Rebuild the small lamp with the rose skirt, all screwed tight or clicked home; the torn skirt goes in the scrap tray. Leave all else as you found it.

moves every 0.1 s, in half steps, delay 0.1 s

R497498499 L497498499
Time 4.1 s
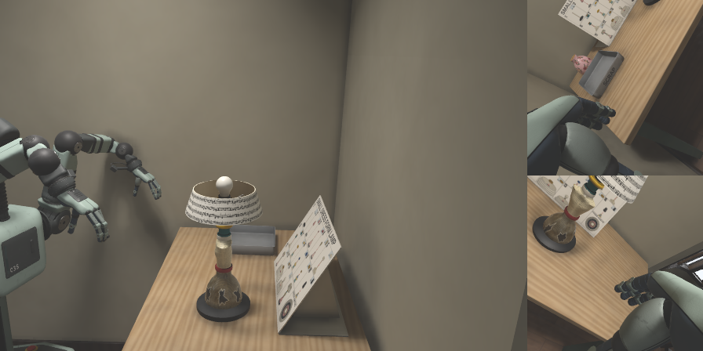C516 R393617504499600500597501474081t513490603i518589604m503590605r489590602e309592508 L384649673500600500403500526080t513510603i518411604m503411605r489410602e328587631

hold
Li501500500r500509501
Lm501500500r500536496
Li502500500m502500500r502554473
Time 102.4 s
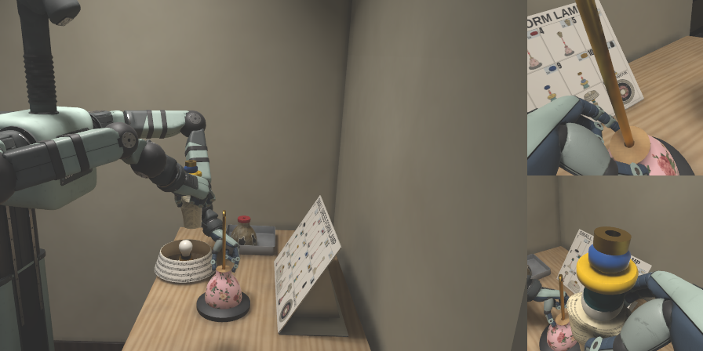C516 R461590492485581557597500525041t512510605i520564605m505562605r492537547e394553411 L478655540495584445400500509033t514495605i514435605m505462553r491464547e441563612

L500442560496494498500t499508500i499487500m500500505r501501504e460466564
L497456590490486495500t499505500m500500505r501501504e441486585
L493478616484478493500t500501500m500500504r500501504
L488498630480472493500t500499500m500501504
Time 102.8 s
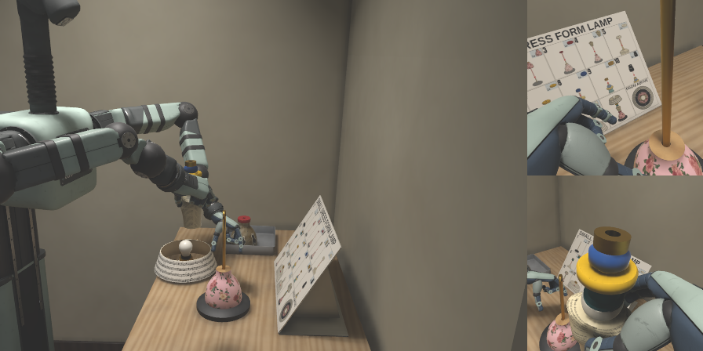C516 R461590492485581557597500525041t512510605i520564605m505562605r492537547e394553411 L478646555501581441400502501049t513503605i513420606m505463560r492466553e432557625

Rt503519497 L488508630480470493500r500500502
L488512630481470491500
L490512628479470491500
L490512626479468491500
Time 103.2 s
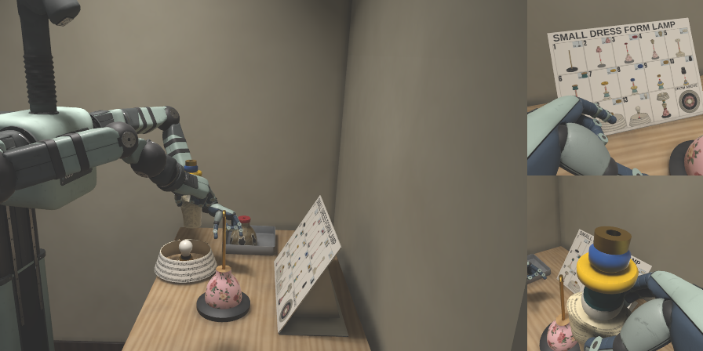C516 R461590493485581557597500525041t513510605i520564605m505562605r492537547e394553411 L476647583520571432403507479047t513502605i513420606m505464562r492466555e413564642

L488512628481468491500
L488510628481470491500
L488510628480468493500
L488512628480468493500
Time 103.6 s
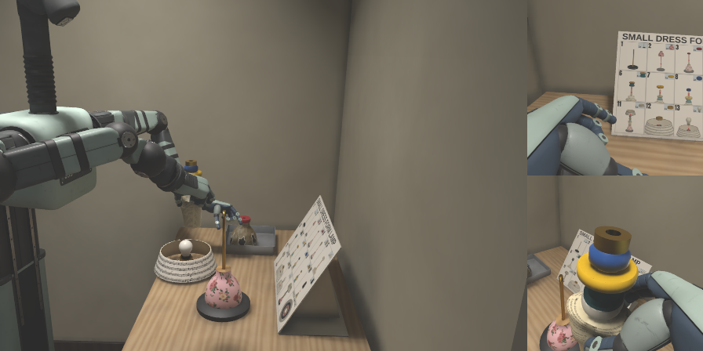C516 R461590493485581557597500525041t513510605i520564605m505562605r492537547e394553411 L475650611540558429411508456047t513502605i513420606m505464563r492466555e401569648

L490512628481468491500
L492512626481468491500
L491510620481470491500
L492508606483472491500
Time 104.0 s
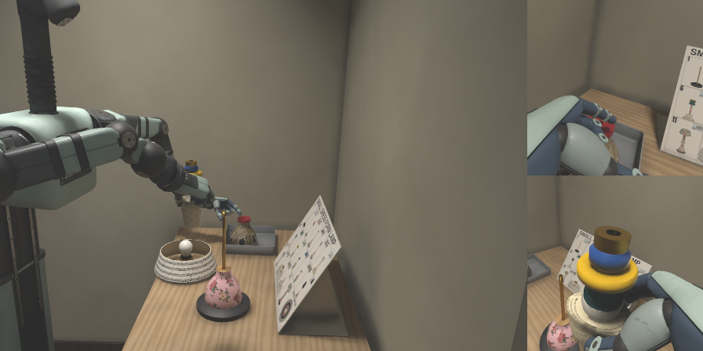C516 R461590493485581557597500525041t513510605i520564605m505562605r492537547e394553411 L474652639559545433424504435047t513502605i513420606m505464563r492466555e402575647

L493506590484476493500
L494504568488482495500
L495502544492488498500
L497500520
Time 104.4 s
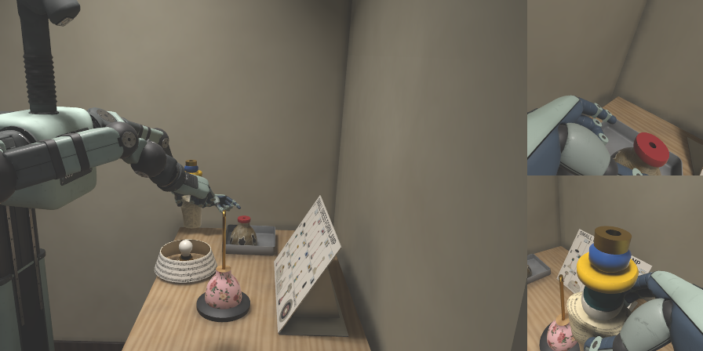C516 R461590493485581557597500525041t513510605i520564605m505562605r492537547e394553411 L473654656571535438434500425047t513502605i513420606m505464563r492466555e403584644

L498498506500496498500
hold
hold
hold
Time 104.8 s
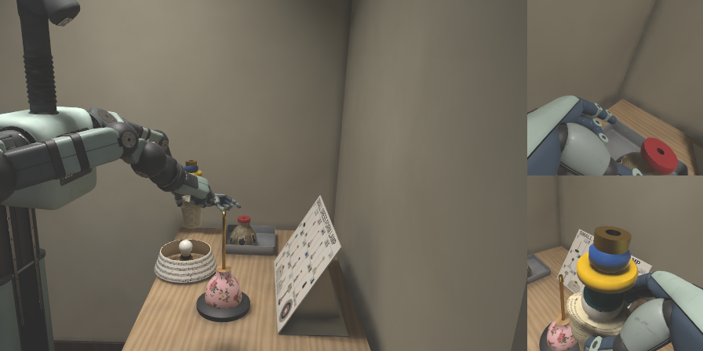C516 R461590493485581557597500525041t513510605i520564605m505562605r492537547e394553411 L473654658573534440436500423047t513502605i513420606m505464563r492466555e403586644

hold
hold
L496498498
hold
L498498498
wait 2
L509502489
L519506479
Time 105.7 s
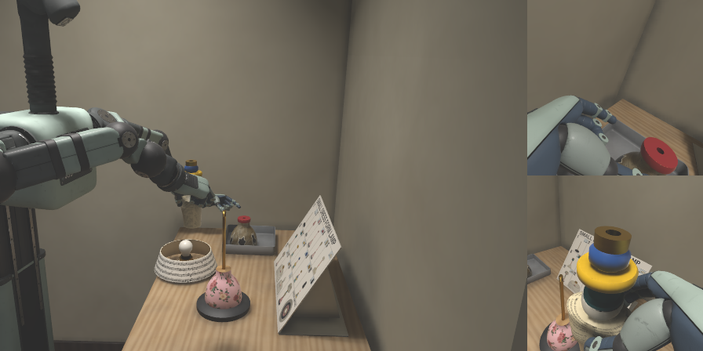C516 R461590493485581557597500525041t513510605i520564605m505562605r492537547e394553411 L473654658573534440436500423047t513502605i513420606m505464563r492466555e403586644

L530510470
L536514466
L536514466
L530512470
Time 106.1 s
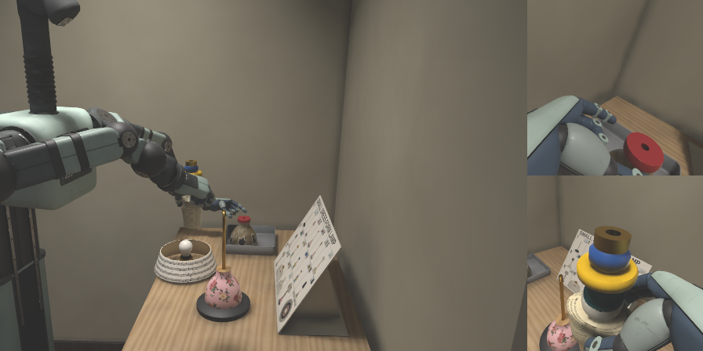C516 R461590493485581557597500525041t513510605i520564605m505562605r492537547e394553411 L480657651572534440436500423047t513502605i513420606m505464563r492466555e406587642

L524512475
L519508481
L511504489
hold
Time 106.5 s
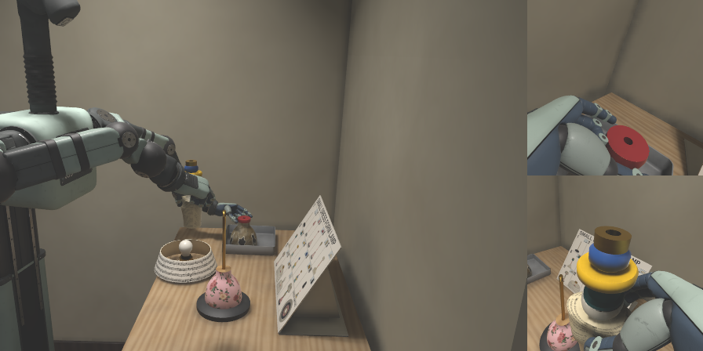C516 R461590493485581557597500525041t513510605i520564605m505562605r492537547e394553411 L486659647572534440436500423047t513502605i513420606m505464563r492466555e410590639

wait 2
Lt500498500i500503500
Lt500496500i500504500
Li500504500
Lt500497500i500504500
Rt501519497i498490498m501492498 Lt500497500i500504500
Lt500497500i500504500
Lt500497500i500504500
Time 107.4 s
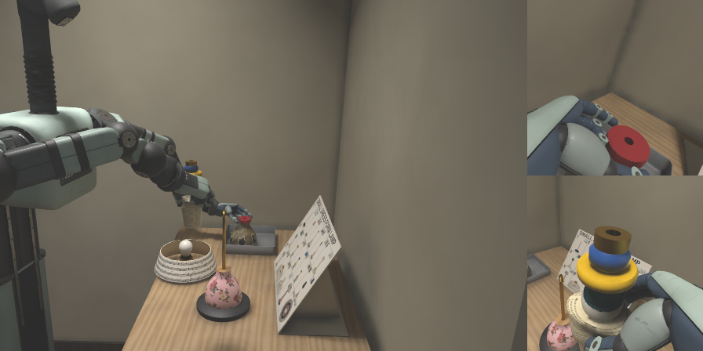C516 R461590493485581557597500525041t513510605i520564605m505562605r492537547e394553411 L486659647572534440436500423040t513497605i513426606m505464563r492466555e410590639

Lt500497500i500504500
Li500504500
Lt500497500i500504500
Li500504500
Lt500501500i500501500
Lt500494500i500507499m500500499r500500499
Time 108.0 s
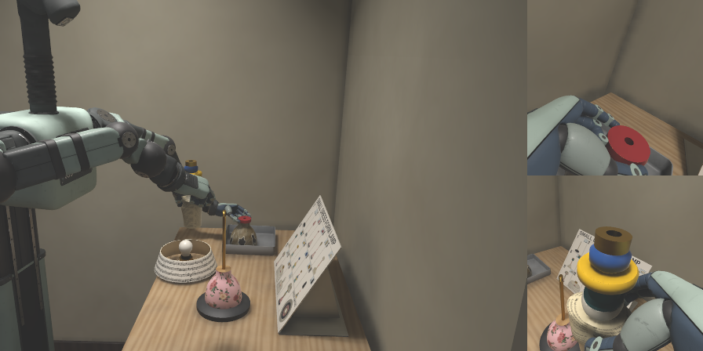C516 R461590493485581557597500525041t512510605i519564605m506563606r492537547e394553411 L486659647573534440436500423033t513494605i513432606m505464563r492466555e410590639

Lt500487499i501513498m500500497r500500497
Lt501482498i502516497
Lm500500497
L498488498t501481498i502518497m500500497r500500498
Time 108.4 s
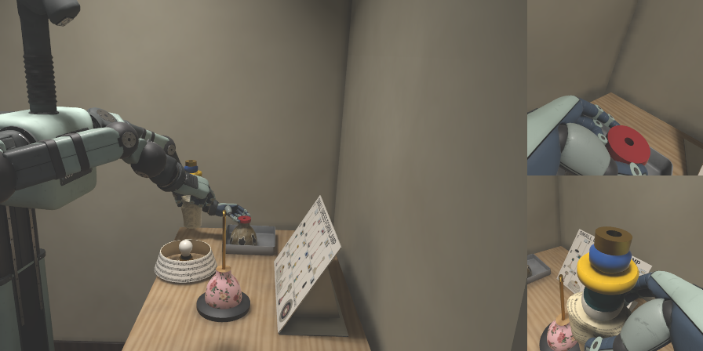C516 R461590493485581557597500525041t512510605i519564605m506563606r492537547e394553411 L486659647572534440436500423031t513492605i513434605m505464560r492466553e410590639

L498470498500502500500i501518497r500500498
L498446496502506500500m500500497r500500498
L497422488502510500500r500500498
L494410466500514500500e447420545
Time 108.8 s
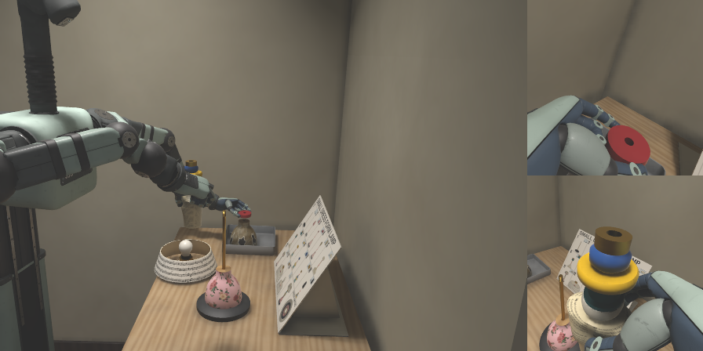C516 R461590493485581557597500525041t512510605i519564605m506563606r492537547e394553411 L486652646571535438434500425031t513492605i513434605m505464557r492466550e409583642

L492414433498520500500m500500498r500499498
L492426405498524500500
L493438389498526500500
L493444385500528498500m500499498r500499499
